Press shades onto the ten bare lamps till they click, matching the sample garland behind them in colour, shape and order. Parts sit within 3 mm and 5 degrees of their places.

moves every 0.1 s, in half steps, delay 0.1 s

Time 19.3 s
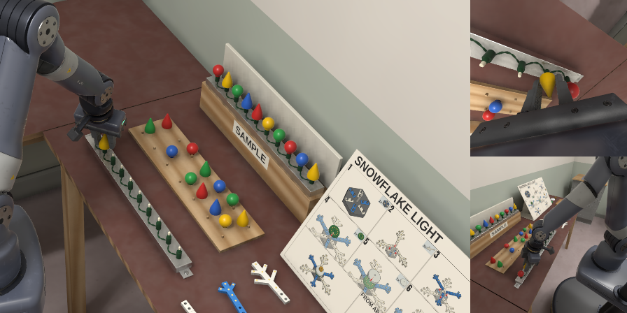C542 R460820612508595530403500525027e433698548

hold
R501494498500500500510
hold
hold
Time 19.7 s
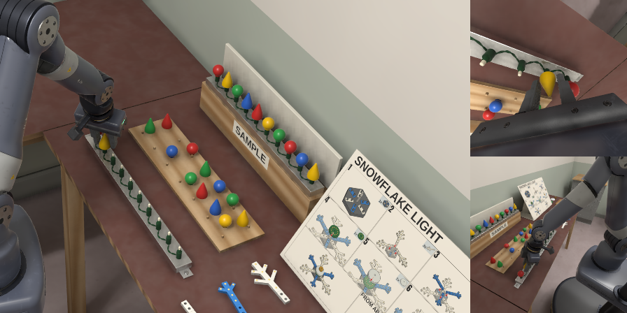C542 R460819613508595530403500525037e433698548

hold
R499486497
R499464497
R508444494500502500500
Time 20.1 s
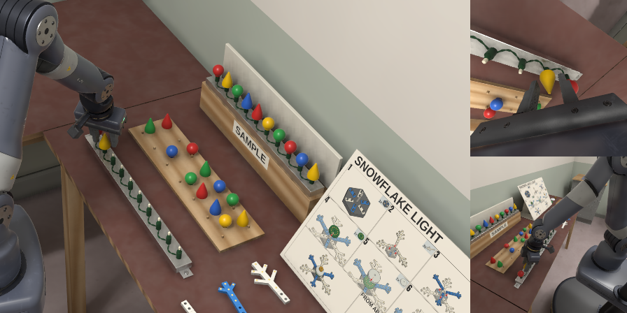C542 R460816612508595530403500525037e431696545

R527434490500506500500
R549440480500514500500
R570462473500522500500
R583484466500526500500
